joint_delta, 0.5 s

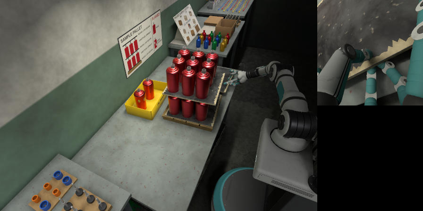R joints 76 80 47 70 60 62, 439 -682 43, 84 -1 -54, -54 1 -84, 9, tips 0 -7 143, 100 -32 140, 6 14 145, -7 14 145, -100 -32 140. Torso joints 590. Base. Camera 291 724 1040, 38 -62 -69, -89 -46 -8

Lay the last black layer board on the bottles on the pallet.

R548468560487523457499t500522483i495501503m490475482r510477483l501500500 B500500500
